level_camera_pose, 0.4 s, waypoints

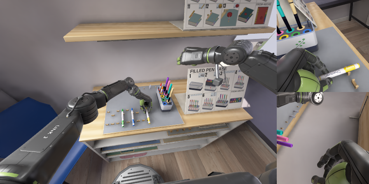R 239 271 483, 10 59 80, -99 -1 12, 8, tips 20 27 125, 21 61 126, 5 39 109, -9 34 64, -20 35 59. L 53 562 365, 6 88 -46, -99 0 -13, 0, tips 22 -39 124, 22 -61 125, 5 -37 69, -9 -34 64, -20 -36 59. Base. Camera 586, 0 72 70, 100 0 0
R560568371510559580401499512008t500500500i500500500m500500500r500500500l500500500 L513640341506588454401500487000t500500500i500500500m500500500r500500500l500500500 B500500500

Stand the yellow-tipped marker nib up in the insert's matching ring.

R560568371510558581401500512008i500499500l501499501 L513634341506589455401500488000t501489496i500507498r500501500l501500501
